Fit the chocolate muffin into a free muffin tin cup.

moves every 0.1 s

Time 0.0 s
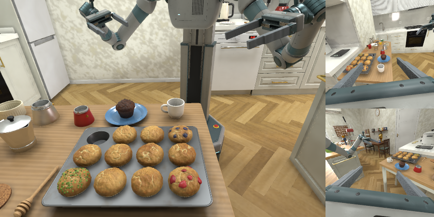C531 R443536504569529434428524435128e417570610 L558534408406530483482499598128e648568479

R501499501 L501499501
B505500500
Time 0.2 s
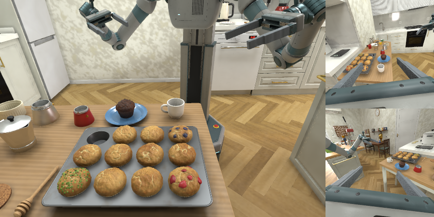C531 R443536504569529434428524435128e417570610 L558533408406530483482499598128e648568479

B516500500
B529500500
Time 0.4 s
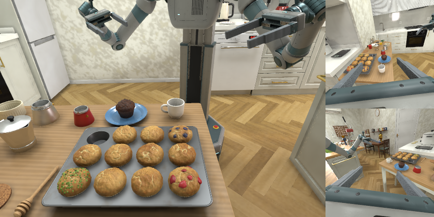C531 R442535501569529434428523435128e416570607 L557533405406529483482499598128e647568477

B537500500
B536500500
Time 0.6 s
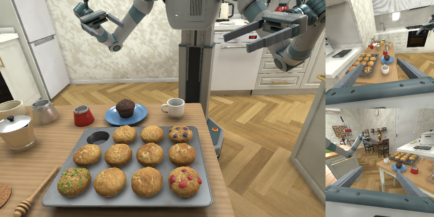C531 R438536491569529434428524435128e413570600 L553534396406530483482499598128e644568469

B526500500
hold
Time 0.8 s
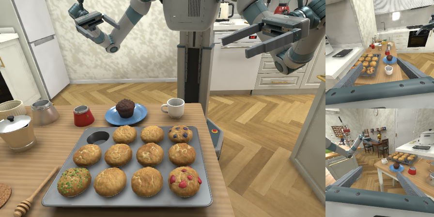C531 R435536485569530434428524435128e411570594 L550535390406530484482498598128e642568463

hold
hold
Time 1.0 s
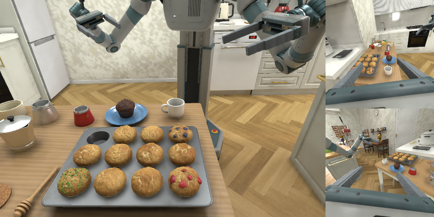C531 R436535489569529434428524435128e411570594 L552533393406530483482499598128e642568463

hold
hold
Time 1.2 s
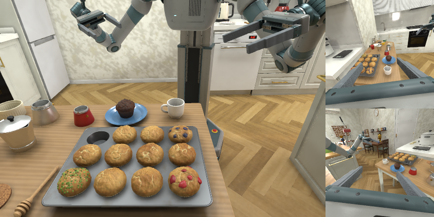C531 R436535489569529434428524435128e411570595 L552533393406530483482499598128e642568464

hold
hold
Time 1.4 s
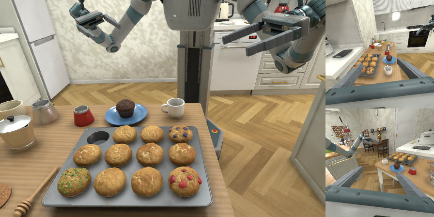C531 R436536487569529434428524435128e411570594 L551534392406530484482499598128e642568463

hold
L501498503
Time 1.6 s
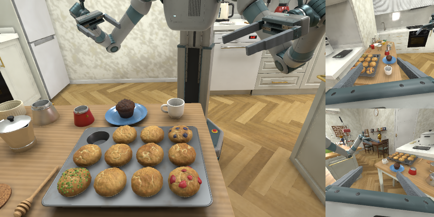C531 R436536488569529434428524435128e411570594 L551533393406530483482499598128e642568463

hold
hold
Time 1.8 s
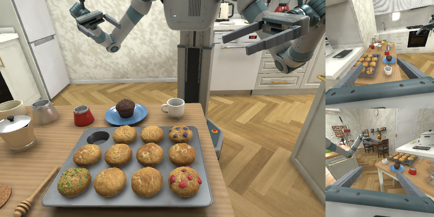C531 R436536488569529434428524435128e411570594 L551533393406530483482499598128e642568463

hold
L490503500500500498460
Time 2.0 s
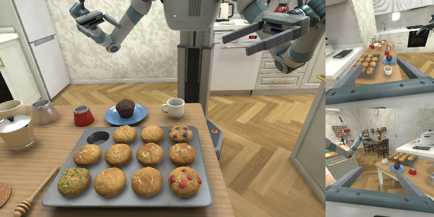C531 R436536488569529434428524435128e411570594 L551534392406530483482499598128e642568463

L479506500500501497500
L465511499500501495500
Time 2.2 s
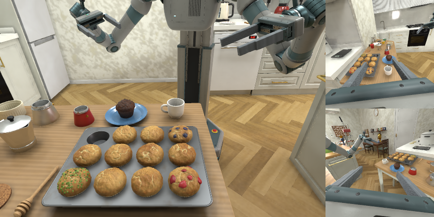C531 R436536488569529434428524435128e411570594 L547535392407532484483499599088e640567462

L456513500501501494500
L448516501501501492500e468499480
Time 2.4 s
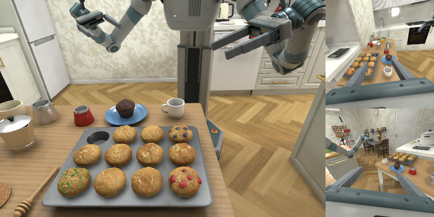C531 R436536488569529434428524435128e411570594 L538538392408536485484499599088e636567459

L445516504501502492500e464499479
L444517506501502491500e461499480
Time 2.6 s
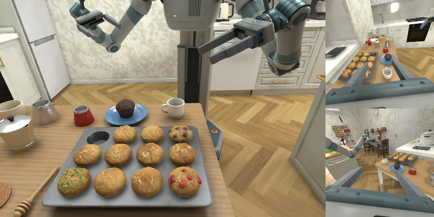C531 R436536488569529434428524435128e411570594 L531540392409540486485499599088e630567455

L444518507501501491500e460499481
L444518508500501491500e459499483
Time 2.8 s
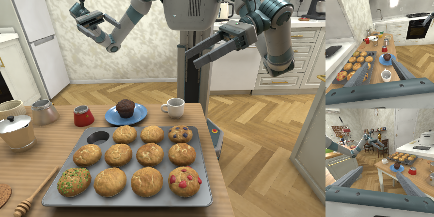C531 R436536488569529434428524435128e411570594 L518545393412546488486499599088e623567452

L444519508500502491500e457499484
L445520509501502492500
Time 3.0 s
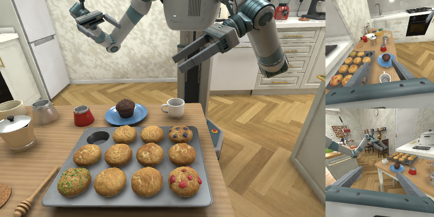C531 R436536488569529434428524435128e411570594 L508548395415551489487500599088e616567449

L446521509501502492500
L447523510501501492500
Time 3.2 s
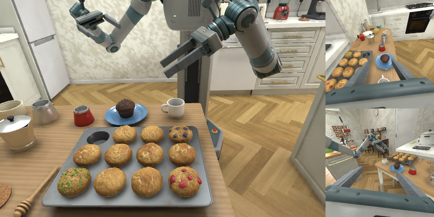C531 R436536488569529434428524435128e411570594 L498552396417555490488500599088e608566447

L448524510500501491500
L449527509500501491500e454497495
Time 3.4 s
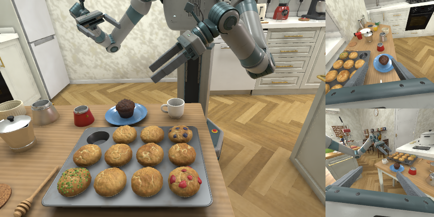C531 R436536488569529434428524435128e411570594 L488557398420560491489500599088e600566445

L451529509501502491500e454497498
L457531507501502492500
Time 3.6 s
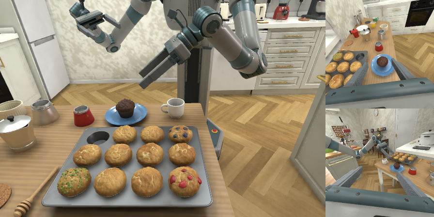C531 R436536488569529434428524435128e411570594 L479563399423564493490500600088e592565444

L464531505501501493500
L474527503500501495500
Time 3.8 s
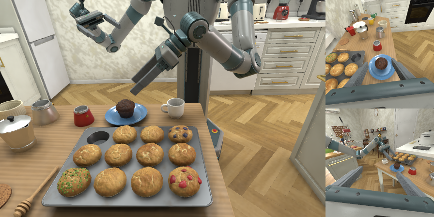C531 R436536488569529434428524435128e411570594 L472568400426567494491500600088e586565445

L483521502500500496500
L491513501
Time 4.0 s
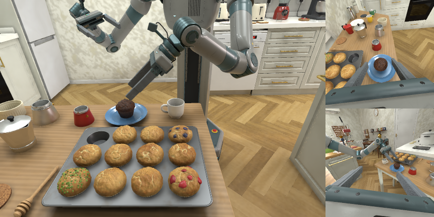C531 R436536488569529434428524435128e411570594 L470572400428569494492500600088e582565445

hold
hold
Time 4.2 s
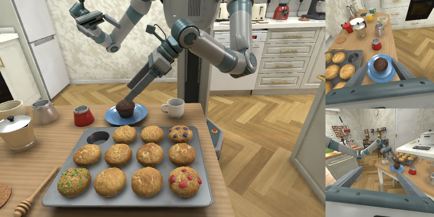C531 R436536488569529434428524435128e411570594 L469573400428569494491500600088e581565445

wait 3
L502498501
hold
L502498501
L502498501
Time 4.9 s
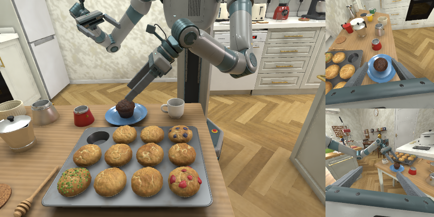C531 R436536488569529434428524435128e411570594 L469573400428569494491500600088e582565445

hold
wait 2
L495508500500500500497
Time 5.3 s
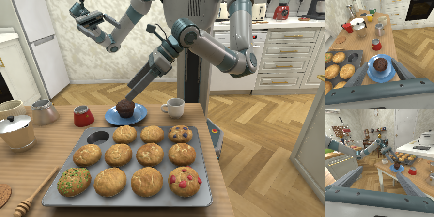C531 R436536488569529434428524435128e411570594 L469573400428569494491500600088e582565445

L489518499
L485526500500501500497
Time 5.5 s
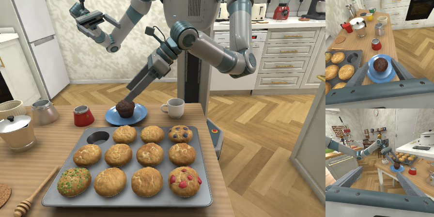C531 R436536488569529434428524435128e411570594 L468574400428569494491500600085e580565446

L487528499
L491524499499500500497
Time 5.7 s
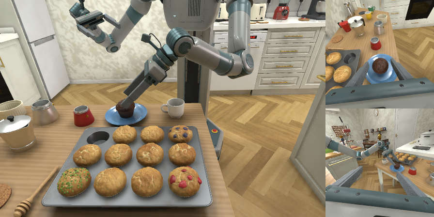C531 R436536488569529434428524435128e411570594 L464581400428569495492500600082e579566447

L496518500
L499509501499500500497
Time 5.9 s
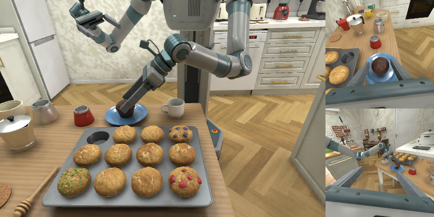C531 R436536488569529434428524435128e411570594 L463584400428570494492500600079e578567448

hold
L500499500500500500497
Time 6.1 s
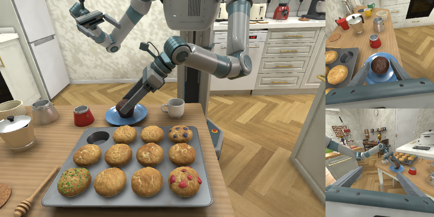C531 R436536488569529434428524435128e411570594 L463586400428570494492501600076e578567448

hold
L501498500500500501497
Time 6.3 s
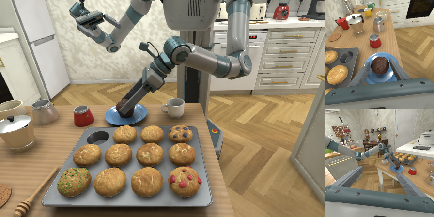C531 R436536488569529434428524435128e411570594 L463586400429570494492500600073e578567448

hold
L502499501500500500497
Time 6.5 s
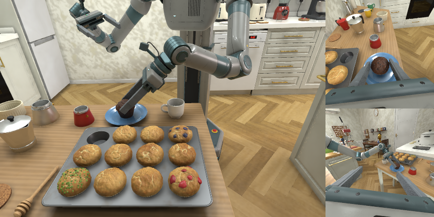C531 R436536488569529434428524435128e411570594 L463586400428569494492500600070e578567448

hold
L501499501
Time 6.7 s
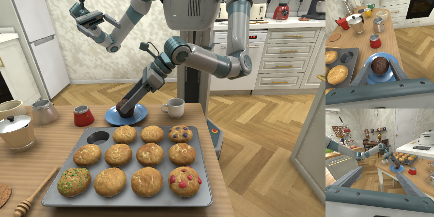C531 R436536488569529434428524435128e411570594 L463586400428569494492500600068e578567448

L501499501500500500497
hold
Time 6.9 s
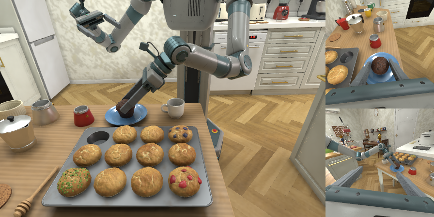C531 R436536488569529434428524435128e411570594 L463586400428570494492500600067e578567448

hold
L501499500500500500497
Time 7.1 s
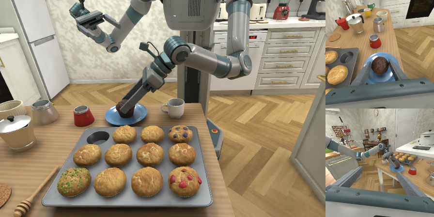C531 R436536488569529434428524435128e411570594 L463586400428570494492500600066e578567448

Le496502502
hold
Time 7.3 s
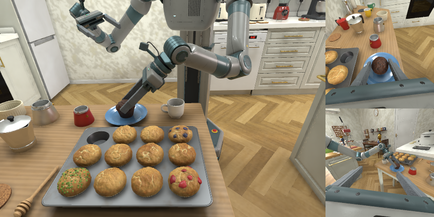C531 R436536488569529434428524435128e411570594 L463586400428570494492500600064e578567448

L501499501500500501497
hold
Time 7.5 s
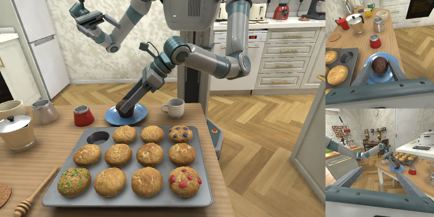C531 R436536488569529434428524435128e411570594 L463586400428569494492500600063e577568449

hold
L501492500500499500497
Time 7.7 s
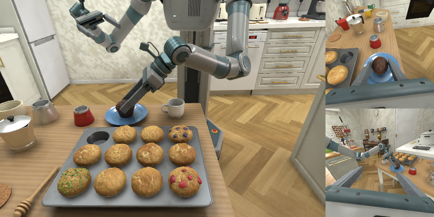C531 R436536488569529434428524435128e411570594 L463586400428569494492500600061e577568449

L501484498500498500500
L499473494500494500500
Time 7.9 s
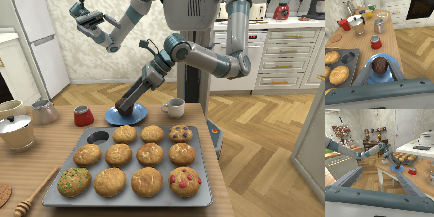C531 R436536488569529434428524435128e411570594 L463583399428569493490500600060e577568448

L498466488500490500497
L493461477500485500500
